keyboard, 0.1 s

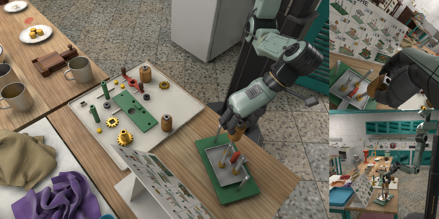R 237 608 407, 0 100 0, -96 0 -28, 37, tips 20 28 148, 31 83 150, 8 85 149, -13 51 68. Base. Camera 823, 0 79 61, 100 0 0

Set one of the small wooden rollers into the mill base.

> f2 x15
